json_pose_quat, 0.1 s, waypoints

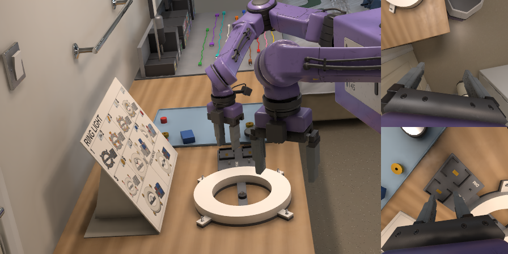R 413 -268 59, 0 1 -100, -57 82 1, 42. L 472 328 281, 0 0 -100, -72 69 0, 94. Base. Camera 855 1316 868, -19 -89 -41, -96 26 -12
{"right": {"position": [0.413, -0.268, 0.059], "rotation": [0.000, -0.298, 0.955, 0.004], "gripper": 0.042}, "left": {"position": [0.472, 0.328, 0.281], "rotation": [0.000, 0.392, -0.920, 0.001], "gripper": 0.094}, "base": [0.000, 0.000, 0.000]}

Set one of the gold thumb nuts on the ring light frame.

{"right": {"position": [0.409, -0.316, 0.059], "rotation": [0.000, -0.330, 0.944, -0.002]}, "left": {"rotation": [0.000, 0.387, -0.922, 0.000]}, "base": [0.000, 0.000, -0.001]}
